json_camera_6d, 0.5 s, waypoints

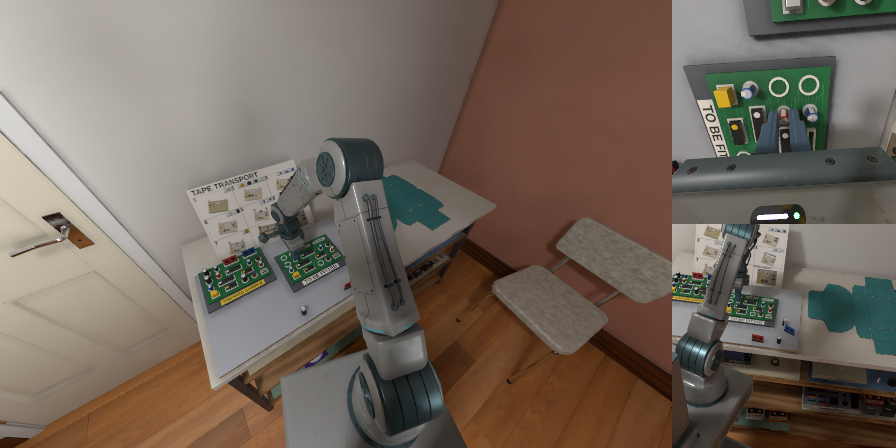R -157 119 843, 0 72 69, -57 -57 59, 11. Base. Camera 727, 0 -72 -69
{"arm": {"position": [-0.157, 0.119, 0.843], "rotation": [-0.824, 0.391, -0.410, -0.567, -0.571, 0.594], "gripper": 0.011}, "base": [0.000, 0.000, 0.000]}

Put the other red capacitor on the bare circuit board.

{"arm": {"position": [-0.156, 0.121, 0.847], "rotation": [-0.826, 0.389, -0.408, -0.564, -0.572, 0.595], "gripper": 0.000}, "base": [0.000, 0.000, 0.000]}
